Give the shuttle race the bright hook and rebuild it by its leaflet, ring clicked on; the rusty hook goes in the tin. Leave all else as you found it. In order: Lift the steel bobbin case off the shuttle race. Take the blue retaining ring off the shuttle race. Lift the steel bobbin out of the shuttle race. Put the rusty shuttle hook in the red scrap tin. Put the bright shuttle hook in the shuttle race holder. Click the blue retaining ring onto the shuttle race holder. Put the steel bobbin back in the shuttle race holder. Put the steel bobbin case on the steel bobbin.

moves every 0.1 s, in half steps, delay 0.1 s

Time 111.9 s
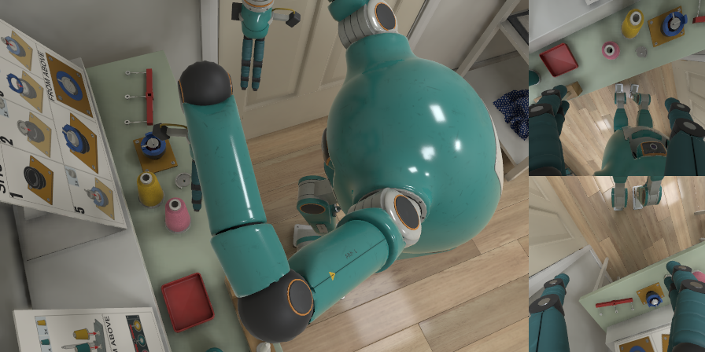C562 R511692420499600500496500400126t500425646i512574647m488574647e526649492 L492690349500600499504501600126t500575645i512426647m488426647e517647282

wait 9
R500500500500498500500t500501500i500499500m500499500 L503500500
R497504500500490500500t500509500i500491500m500491500 L523500497
R494510497500482500500t500512500i500488500m500488500 L544500493
R492516497500474500500t500511500i500489500m500489500 L567500491
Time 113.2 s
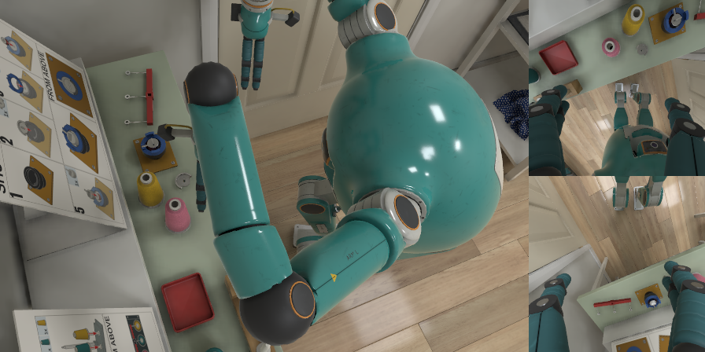C562 R510692420499600500501500400121t500430646i512568647m488568647e525649492 L495690349500600499504501600126t500575645i512426647m488426647e518647281

R490518496500466500500t500508499i500490499m500490499 L582500490e520504475
R489518497500464500500t500507500i500489500m500489500 L589500488
R489518497500464500500t500506500i500489500m500489500 L592500485e520506475
R489520497500464500500t500506500i500488500m500488500 L591498478e522508473
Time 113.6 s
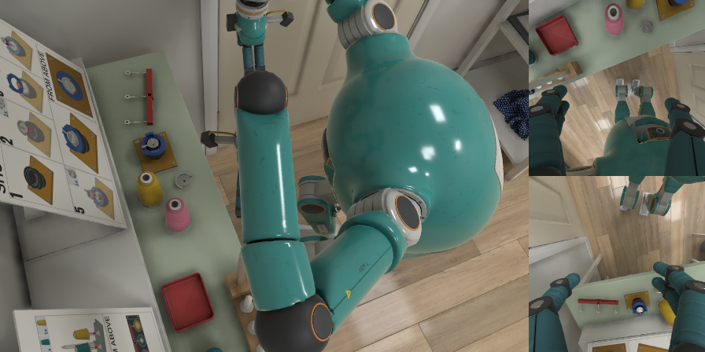C562 R508696419500600500526500403096t500441646i512555647m488555647e523652491 L513690347499600500504500600126t500575645i512426647m488426647e523647276

R489520497500464500500t500507500i500489497m500489497 L585500467e526514469
R487518496500462500500t500508499i500489492m500489492 L575500451500500497500e536522457
R487518496500462500500t500508500i500488486m500488486 L566500438e547530448
R490518496500464500500t500509498i500488487m500488487 L552500430e559536443
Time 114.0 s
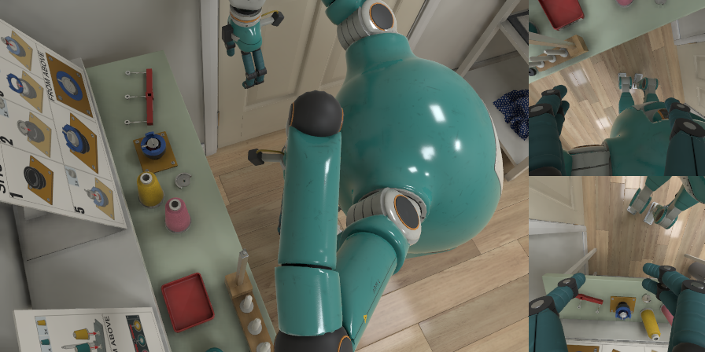C562 R505700419500600500552500415073t500450645i512540642m488540642e520655490 L531690338499600500504500600126t500575645i512426647m488426647e529650269

R490518496500468500500t500509494i500489491m500489491 L540500427
R492514497500474500500t500509490i500489496m500489496 L528498439
R494510500500482500500t500510487i500491499m500491499 L519500456
R496506501500490500500t500511489i500487499m500487499 L509500477
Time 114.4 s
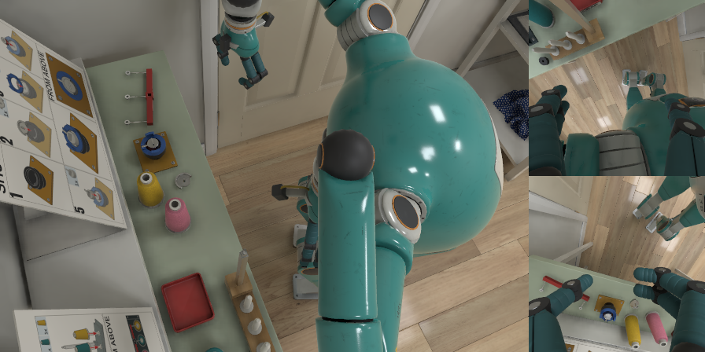C562 R504704418500600500570500428048t500461638i512526631m488526631e518658490 L539690325499600500504500600126t500575645i512426647m488426647e543658257

Rt500509493i500489500m500489500
R500500500t500507497i500495500m500495500
Rt500506500i500496500m500496500
Rt500505500
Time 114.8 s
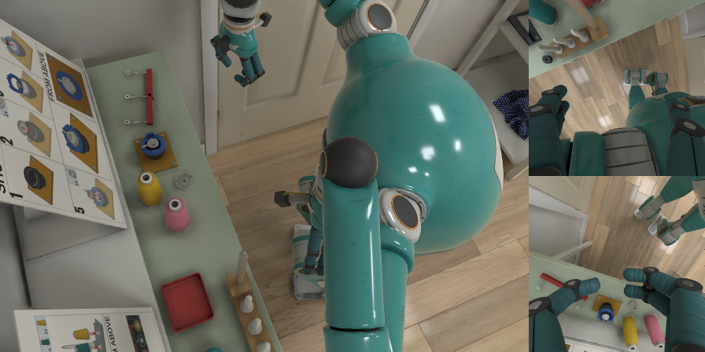C562 R503704418500600500572500430026t500472629i512516631m488516631e517659490 L539690323500600499504501600126t500575645i512426647m488426647e546660255

Rt500507500 B501501503
Rt500507500 B503504514
Rt500506500 B507509531
Rt500506500 B510514547
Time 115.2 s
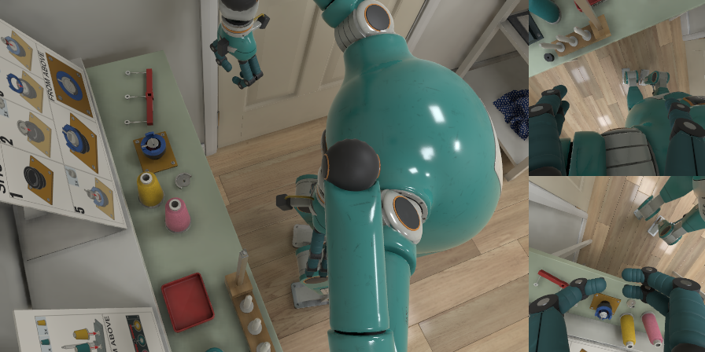C562 R502704415500600500574500432017t500480630i512514631m488514631e515659488 L541690321500600499501501600126t500575645i512426647m488426647e547660254

Rt500501500 B513518558
Rt500503498i500497499m500497499 B514520563
Rt500501500i500499500m500499500 B513519561
Rt500502500i500501500m500501500 B511516553
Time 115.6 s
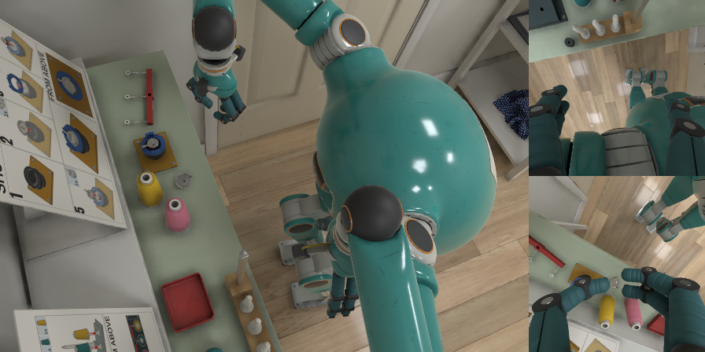C562 R492704389500600500584500446012t500483629i512513630m488513630e494659466 L546690303500600499484501599126t500575645i512426647m488426647e564660240

B508511539
B505506522
hold
hold
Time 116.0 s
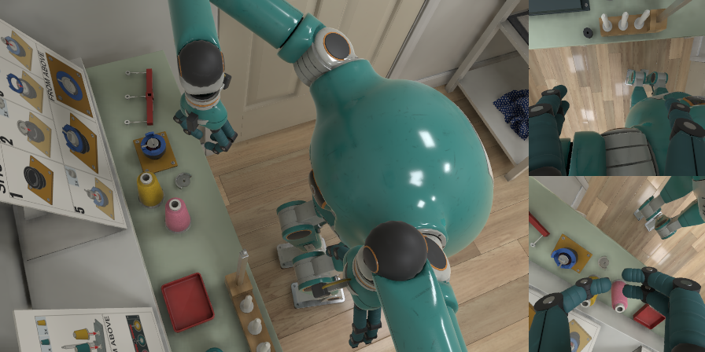C562 R488704374500600501589500455012t500485629i512514630m488514630e480659447 L552690294500600500474500597126t500575645i512426647m488426647e578660232

hold
hold
hold
R483500508500486500500
